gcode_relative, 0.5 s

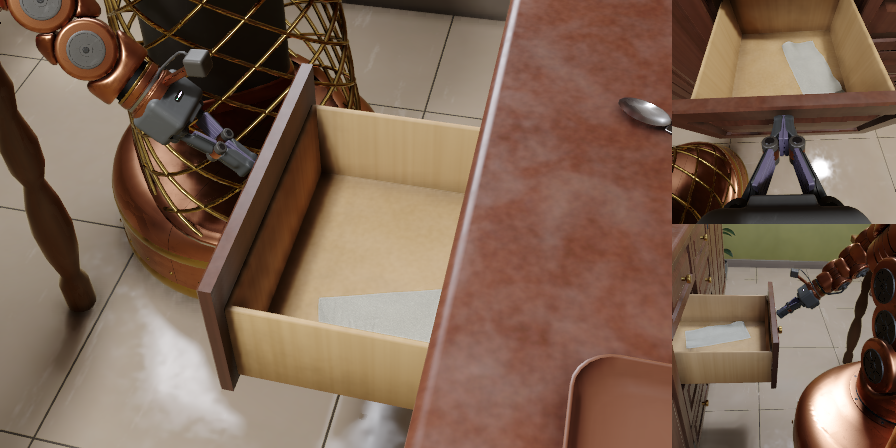R 535 -114 649, 45 62 -65, 81 -58 0, 0. Camera 1355 -260 1419, -65 20 -74, 35 94 -5

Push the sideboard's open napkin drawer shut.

G91 G1 X46.5 Y64.0 Z1.0 A0.0 B0.0 C0.0 S0.1
